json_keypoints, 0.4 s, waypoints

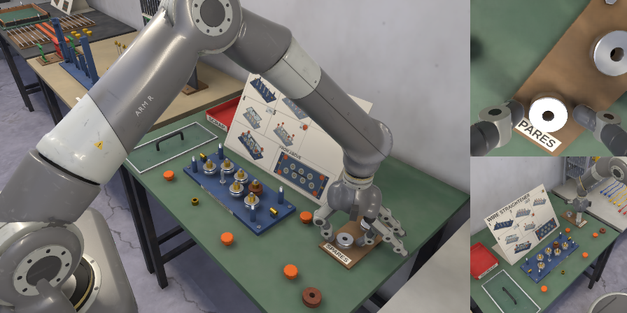R 656 -16 32, 0 0 -100, 72 -69 0, 49, tips 0 -37 176, 30 125 157, 0 35 178, -30 125 157. Base. Camera 161 -420 725, 37 71 -60, 88 -48 -4
{"arm": {"points": [656.0, -15.3, 152.2, 631.1, 8.1, 32.1, 681.1, -39.6, 32.3], "thumb": [0.0, -37.1, 176.0], "index": [30.3, 124.5, 156.9], "middle": [0.0, 35.3, 178.2], "ring": [-30.3, 124.9, 156.6]}, "base": [0.0, 0.0, 0.000]}

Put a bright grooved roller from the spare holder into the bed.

{"arm": {"points": [656.7, -15.8, 152.3, 637.2, 2.5, 32.2, 676.4, -34.9, 32.3], "thumb": [0.0, -29.1, 176.0], "index": [30.3, 124.6, 156.8], "middle": [0.0, 26.9, 178.2], "ring": [-30.3, 123.8, 157.4]}, "base": [0.0, 0.1, 0.000]}
